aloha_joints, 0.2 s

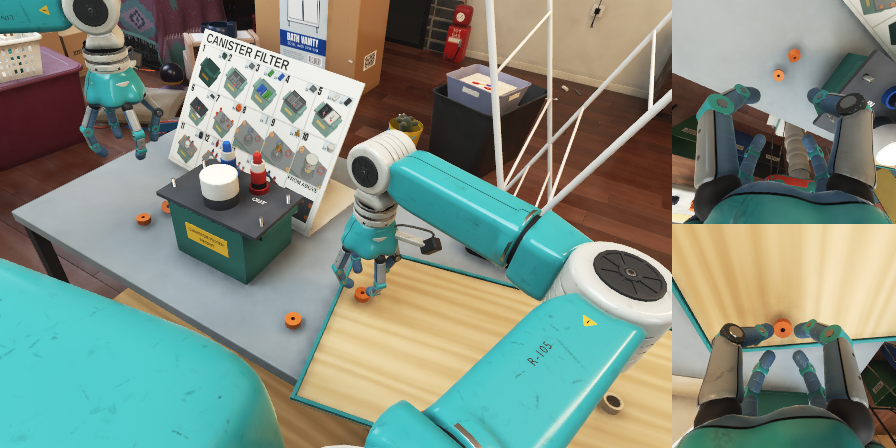R joints 83 53 -67 103 91 -91 -64, 471 -182 60, 0 1 -100, -66 75 0, 35, tips 0 -24 123, 24 0 123, 0 24 123, -24 0 123. L joints 108 65 -85 95 -69 91 24, 492 251 181, 0 0 -100, 89 -45 0, 69, tips 0 41 123, 42 0 123, 0 -42 123, -41 0 123. Torso joints 310. Base. Camera -12 -280 566, 74 23 -63, 35 -94 6
[1.881, 1.140, -1.480, 1.652, -1.208, 1.586, 0.423, 0.55, 0.000, 0.041, 0.123, 0.042, 0.000, 0.123, 0.000, -0.042, 0.123, -0.041, 0.000, 0.123, 1.449, 0.924, -1.170, 1.797, 1.582, -1.594, -1.121, 0.27, 0.000, -0.024, 0.123, 0.024, 0.000, 0.123, 0.000, 0.024, 0.123, -0.024, 0.000, 0.123, 0.310, 0.000, 0.000, 0.000]

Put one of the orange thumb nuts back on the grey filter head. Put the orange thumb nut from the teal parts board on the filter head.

[1.811, 1.165, -1.535, 1.712, -1.270, 1.479, 0.743, 0.55, 0.000, 0.041, 0.123, 0.042, 0.000, 0.123, 0.000, -0.042, 0.123, -0.041, 0.000, 0.123, 1.449, 0.925, -1.169, 1.797, 1.582, -1.595, -1.121, 0.28, 0.000, -0.024, 0.123, 0.024, 0.000, 0.123, 0.000, 0.024, 0.123, -0.025, 0.000, 0.123, 0.310, 0.000, 0.000, 0.000]
